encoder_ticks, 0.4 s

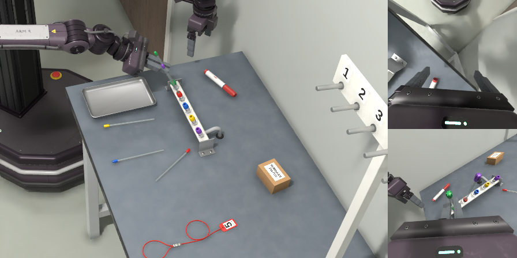R joints 54 66 -69 114 -17 -21 -86, 607 -160 129, 78 43 -45, 37 -90 -21, 5. L joints 42 -15 -1 68 -27 -113 36, 609 68 65, 0 0 -100, 0 100 0, 110. Torso joints 663. Camera 1219 -1392 1409, -25 62 -74, 88 46 9
2660,2799,1266,3340,1858,1809,1067,5,2528,1877,2036,2820,1741,757,2457,110,663

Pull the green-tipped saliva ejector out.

2653,2782,1258,3322,1862,1807,1058,0,2531,1879,2037,2815,1742,759,2456,110,662
